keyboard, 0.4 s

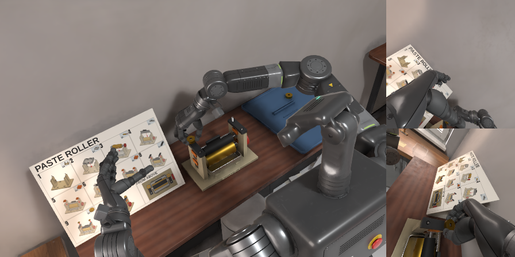R -103 837 818, 1 100 0, -98 1 -21, 21, tips 15 28 124, 22 63 126, 4 66 125, -13 58 122, -28 60 109. L -234 642 568, 52 -7 85, 86 3 -52, 96, tips 15 12 123, 21 -106 124, 4 -106 125, -13 -107 122, -28 -104 102. Base. Camera 1002, -8 69 72, 99 11 0

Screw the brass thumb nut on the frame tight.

R> a1 f1 w1 e39 x15 thumb 1 0 0
